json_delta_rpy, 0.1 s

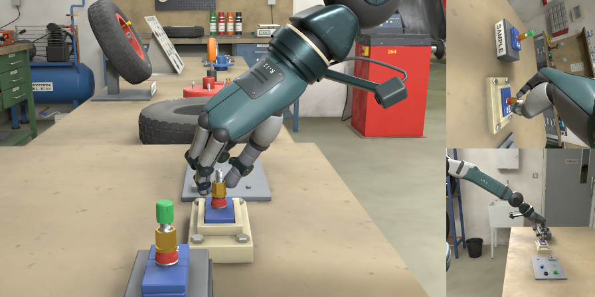R 621 -144 66, 13 -43 -89, 95 30 0, 8, tips 15 30 124, 15 64 126, 7 44 73. Camera 787 335 240, -32 -91 -26, -94 34 -1

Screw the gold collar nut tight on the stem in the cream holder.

{"arm": {"position": {"x": -0.2, "y": 0.0, "z": -0.4}, "rotation": {"roll": -1.0, "pitch": -0.4, "yaw": 1.0}, "grip": 0.07, "thumb": {"thumb_x": 0.4, "thumb_y": 1.7, "thumb_z": 0.0}, "index": {"index_x": 0.2, "index_y": -1.9, "index_z": 0.0}}}
